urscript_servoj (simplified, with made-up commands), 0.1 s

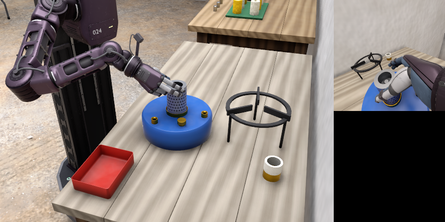R joints 52 49 -53 119 36 -56 105, 548 -75 966, 28 75 -60, 93 -36 0, 78, tips 13 -6 104, 20 84 105, 5 85 105, -9 34 55, -18 33 50. Torso joints 606. Base. Camera 1173 -723 1474, -59 59 -55, 72 70 -3
servoj([0.9091, 0.8592, -0.9187, 2.0852, 0.6306, -0.9780, 1.8412])
rq_move(8)
set_thumb([0.013, -0.006, 0.104])
set_index([0.020, 0.084, 0.105])
set_middle([0.005, 0.085, 0.105])
set_ring([-0.009, 0.034, 0.055])
set_little([-0.018, 0.033, 0.050])
set_torso([0.606])
set_base([0.000, 0.000, 0.0000])

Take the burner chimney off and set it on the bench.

servoj([0.8798, 0.8386, -0.9270, 2.0682, 0.5889, -0.9608, 1.8463])
rq_move(9)
set_index([0.020, 0.085, 0.105])
set_little([-0.018, 0.033, 0.049])
set_base([0.000, 0.000, 0.0001])
